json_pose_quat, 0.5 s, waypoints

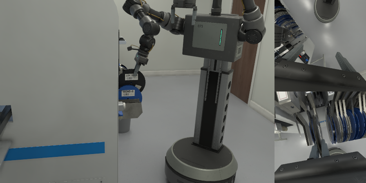R 516 -303 951, 24 -24 -94, -71 -70 0, 9. L 456 -38 1276, 0 0 -100, 0 100 0, 110. Camera 1847 614 1416, -78 -53 -34, -57 82 3
{"right": {"position": [0.516, -0.303, 0.951], "rotation": [0.067, 0.909, -0.378, 0.159], "gripper": 0.009}, "left": {"position": [0.456, -0.038, 1.276], "rotation": [0.001, 0.000, -1.000, 0.000], "gripper": 0.110}}

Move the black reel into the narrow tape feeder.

{"right": {"position": [0.522, -0.310, 0.907], "rotation": [0.067, 0.909, -0.378, 0.160], "gripper": 0.007}, "left": {"position": [0.456, -0.037, 1.276], "rotation": [0.000, 0.000, -1.000, 0.000]}}
